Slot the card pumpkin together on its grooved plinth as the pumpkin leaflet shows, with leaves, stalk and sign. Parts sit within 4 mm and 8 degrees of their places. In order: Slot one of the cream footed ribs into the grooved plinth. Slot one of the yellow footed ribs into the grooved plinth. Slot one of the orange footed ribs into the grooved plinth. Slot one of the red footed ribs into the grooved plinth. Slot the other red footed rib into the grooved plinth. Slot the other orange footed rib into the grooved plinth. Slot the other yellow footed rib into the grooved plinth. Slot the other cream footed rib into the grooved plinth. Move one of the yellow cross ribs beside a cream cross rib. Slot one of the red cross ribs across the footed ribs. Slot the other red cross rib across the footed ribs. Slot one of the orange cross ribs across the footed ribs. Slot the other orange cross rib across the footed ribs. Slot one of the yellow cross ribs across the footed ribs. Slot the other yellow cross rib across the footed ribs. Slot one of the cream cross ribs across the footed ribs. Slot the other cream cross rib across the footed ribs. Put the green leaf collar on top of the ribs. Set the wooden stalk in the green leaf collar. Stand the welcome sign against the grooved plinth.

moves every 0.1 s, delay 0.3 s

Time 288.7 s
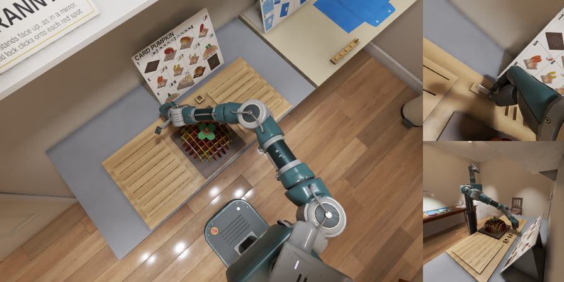C573 R448756356500600499434500575000t515538625i517551625m507544574r490540565l478539559e537668322

R501460461502501501500m500500497r500500497l500500498
R501466453503501501500
R501471449503501502500i501492497m500500497r499501498l500501498e501480500
R502475447503501502500
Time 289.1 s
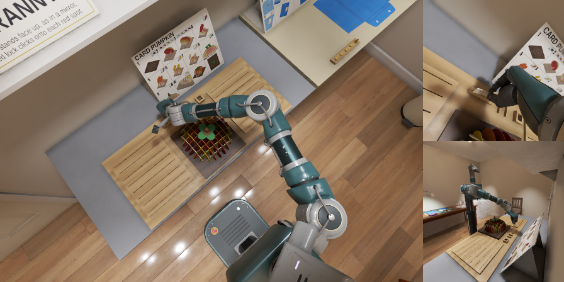C573 R448740351498600501435498576000t515538624i517550625m507544569r491540561l479539556e541656325

R503476446504501502500
R504478445504501502500r500501499l500501499e490487495
R506481444505502502500
R508484443505502502500
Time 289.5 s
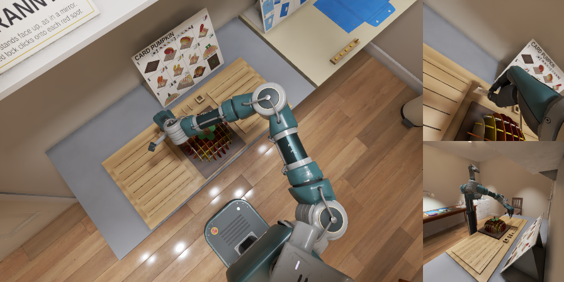C573 R449727331496600506436493577000t515539624i517551625m507544566r490540559l479540554e543648325

R511487443506502503500e480494491
R516492444507502504500e475498488
R521499446508503504500e471503486
R532509457508503504500e478512489
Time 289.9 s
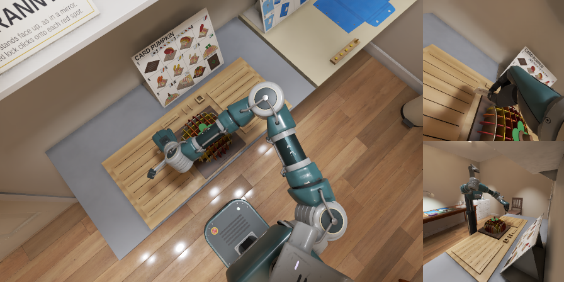C573 R452719310492599513438485577000t515539624i517551625m507544565r490541558l478541553e539644323

R542517471508503503500e487517494
R550522487507503503500e499520501
R552524498505503502500e508520506
R552526506504502501500e515521508
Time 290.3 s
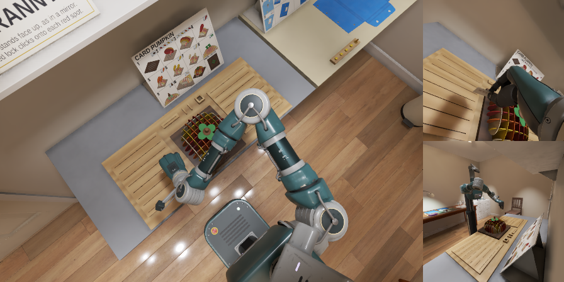C573 R461718289486596524443473577000t515539624i517551625m507544565r490541558l478541553e529644318

R551526509504502501500
R550525511504502501500
R549525513503501501500e534527512
R548525515503501501500e551534515
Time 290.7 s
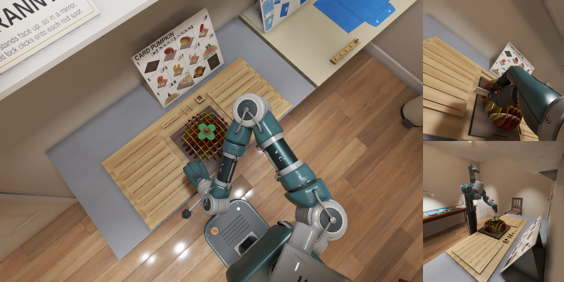C573 R481727288483593532447465577000t515539624i517551625m507544565r490541558l478541553e531652320

R548525517503501501500e564535514
R547524517503502501500e568531509
R542521515t503508498r500501500e569524503
R532516511e558515499
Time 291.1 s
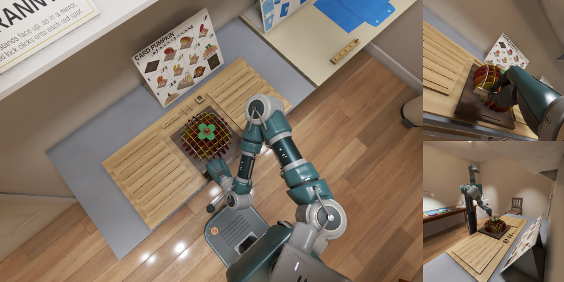C573 R501738294482592536449460576000t515539624i517551625m507544565r490541558l478541553e545663326

R521511508501500500500e541507498
R510505503e521504497
R503502500501500501500e510502499
hold
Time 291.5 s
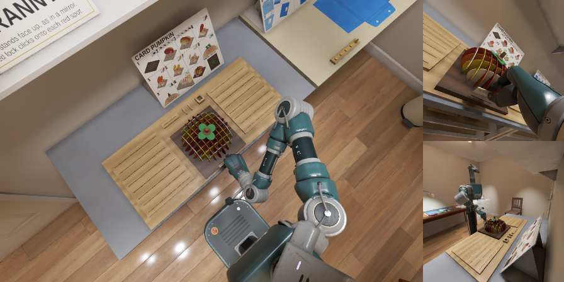C573 R518746301482590539451458576000t515539624i517551625m507544565r490542558l478541553e572674328

hold
R499499499
hold
hold
